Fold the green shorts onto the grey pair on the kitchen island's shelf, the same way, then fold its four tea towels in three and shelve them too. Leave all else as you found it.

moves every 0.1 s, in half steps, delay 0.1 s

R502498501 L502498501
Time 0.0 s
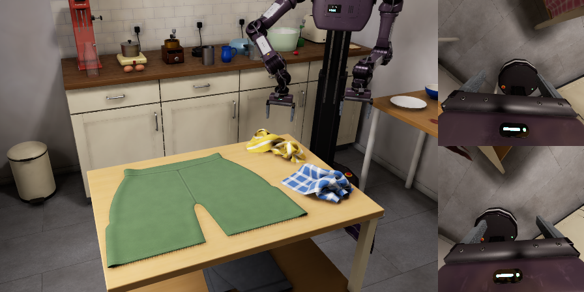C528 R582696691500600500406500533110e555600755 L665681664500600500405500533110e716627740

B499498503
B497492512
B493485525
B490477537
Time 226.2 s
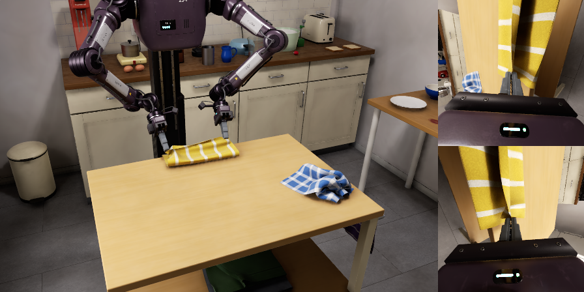C528 R451687591535564432522424439002e388600590 L511686614515564425479576561002e561597660

R494524528485502494500e465568576 L490526522485500495500e465558531
R489516519488500497500e457548569 L492518518489500495500e474538524
R492508509492500499500e472524538 L495510511e485520513
Re492508514
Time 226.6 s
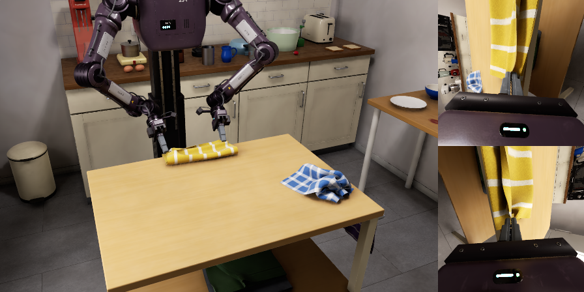C528 R449691596536558427519418446002e381611603 L510691618517557420482582555002e556606665

R501500498 L500500500
hold
hold
hold
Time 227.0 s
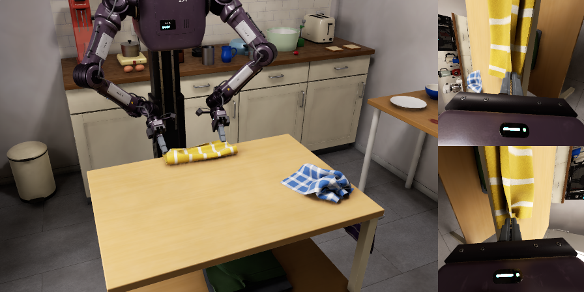C528 R450691595536557427519418446002e381611603 L510691618517557420482582555002e556606665

hold
L497498501
hold
hold
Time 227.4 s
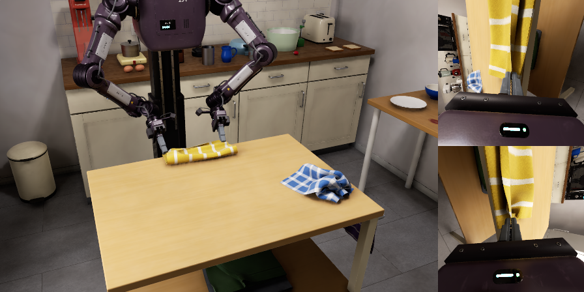C528 R450691595536557427519418446002e381611603 L510691618517557420482582555002e556606665

hold
R498494506500500500515 L498494504500500500514
R497490507500500500522e488502508 L497490507500500500521e505502513
R495494511e482506516 L497494512e504506521
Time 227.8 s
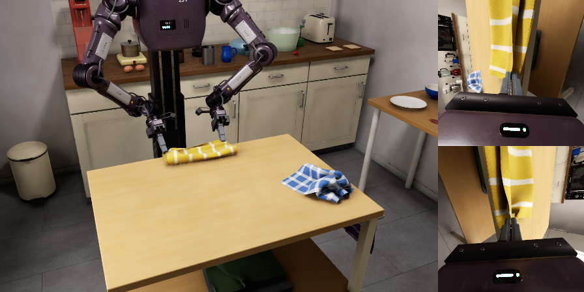C528 R449690596536558427519418445006e380611604 L509690619517558420481581555002e556606666

R494498515498500499529e485508520 L495498515498500499528e499508522
R494500515e487508520 L494500515e498510521
R494502513e488506517 L494502513e499508517
R496500509500500500500e493502510 L496500509
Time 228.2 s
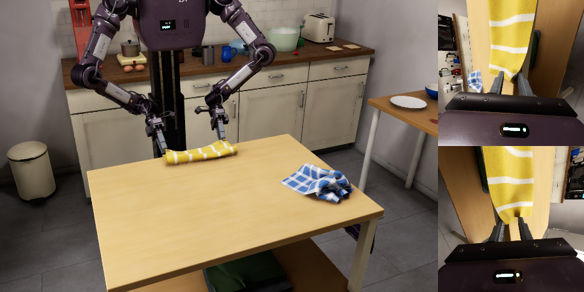C528 R448690599536557426519418446031e376613608 L508690621517557420482582554030e556608671

hold
L499500502
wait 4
R501500503
R502500501
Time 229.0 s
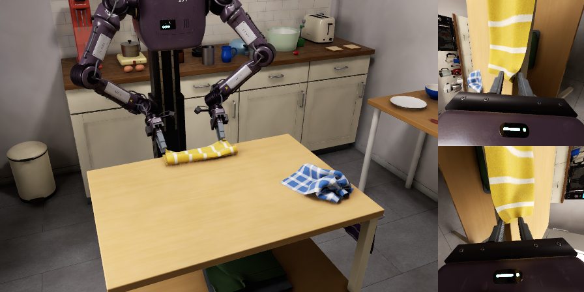C528 R448690599536557426519418446031e376613609 L508690622517557420482582554030e556608671

hold
hold
hold
B496500500
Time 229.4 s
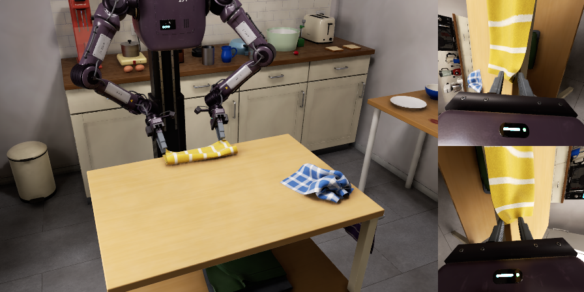C528 R448690599536557426519418446031e376613609 L508690622517557420482582554030e556608671

B484500500
R500498504 B469500499
B456500499
B449500499
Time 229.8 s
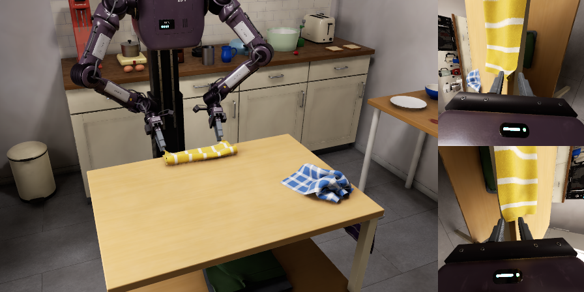C528 R443690613536557426519418446031e372613621 L503690635517557420482582554030e551609682

B448500499
B454500499
B467500500
B482500500
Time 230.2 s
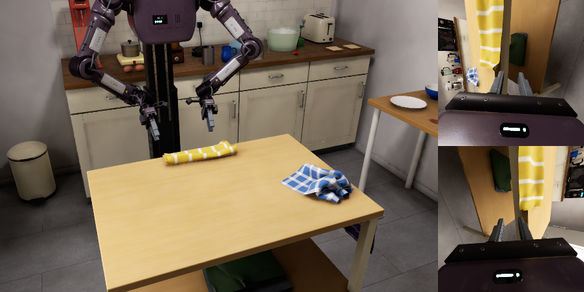C528 R436690630536557426519418446031e364613639 L496689652517556419482582554030e544608700

hold
hold
hold
hold
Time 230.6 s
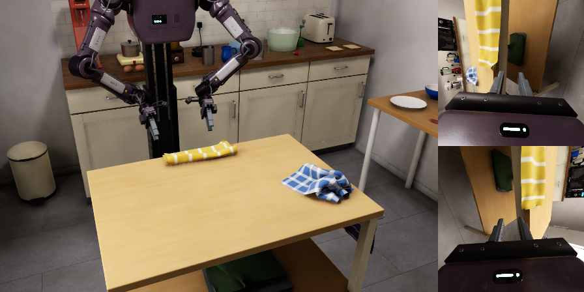C528 R436691629536557426519418446031e364613640 L496690651517557420482582555030e543608701

hold
hold
hold
hold
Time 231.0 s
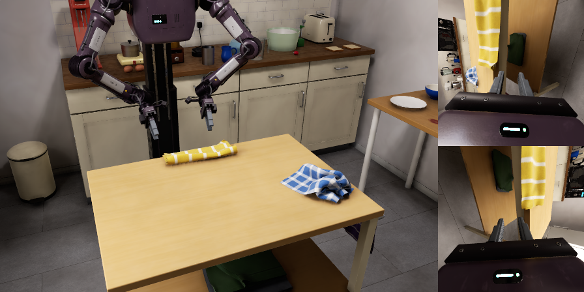C528 R436690630536557426519418446031e364613640 L496690653517557420482582554030e543608702

hold
hold
R504490500494500498500e486506522 L496490498494500499500e500508526
R509478495485500494503e472514544 L497478492486500496503e499518556
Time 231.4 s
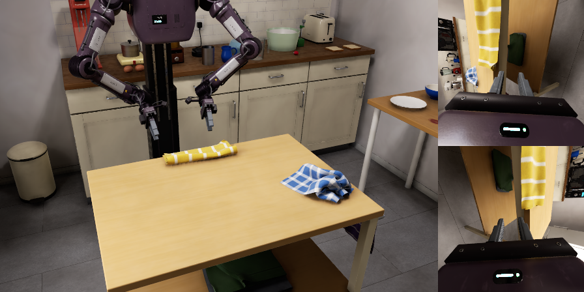C528 R437689629537555425518416448031e363613642 L495689651517554418482584552030e543609704

R509466489477500492500e468516558 L502466486478498490500e492522577
R512456481472498490504e473516562 L505456478472498490504e484524582
R513454480470498489500e481514559 L508454477468498488500e476522575
R515454480468500488500e492516553 L508454477468498488506e473520562
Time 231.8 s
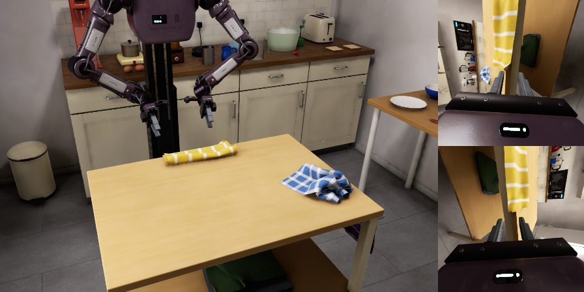C528 R440680625541535416512406467035e357617655 L497679647522535409489594533036e540614721

R515454480468500488500e499514548 L503454477468498488500e470518550
R515452480470500489504e502512540 L503454477468498488500e467518540
R516452483470498489500e506512535 L502452479470498489500e468516534
R513454484468498488500e510512533 L502452481470498489504e468516528
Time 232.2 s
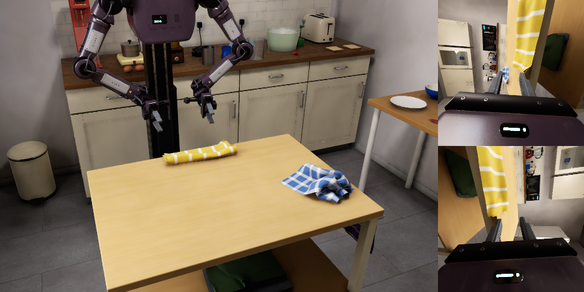C528 R443669620543511411503401490039e357620664 L498669641525511404497599510040e533618730

R513454484468500488500e514512528 L502454481470498489500e465516520
R513452484470500489504e517512525 L502454481468498488500e465516515
R515452485470498489500e518512523 L502454481468498488500e464516513
R515454487470498489500e522512520 L502454481469498491504e464514508
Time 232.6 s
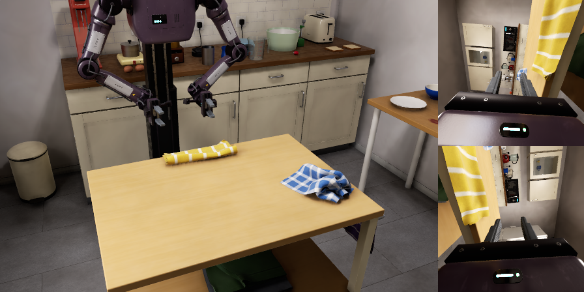C528 R446660617544489411496401511043e360622670 L498660637527488404505599489040e526621734

R513454486471500487500e524512519 L501454483469498491500e463514504
R513454486471500487500e527512518 L503454484470498489500e463514499
R511462490475500491500e523510512 L501462487476498490500e470510498
R507474494483500495503e517506507 L501474492483500493500e477506497
